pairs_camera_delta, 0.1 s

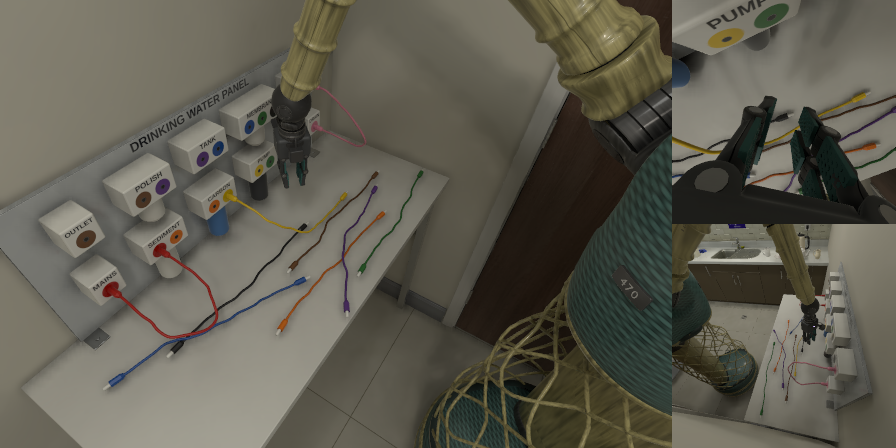R -113 -127 1068, -7 60 80, 95 -19 23, 29. Base. Camera 867, 4 -69 -72

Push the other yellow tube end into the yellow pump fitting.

position x=+49 y=-4 z=+43 rotation rx=-1.7 ry=+12.4 rz=+12.7 | base forward=+0 left=+0 turn_left=+0.0
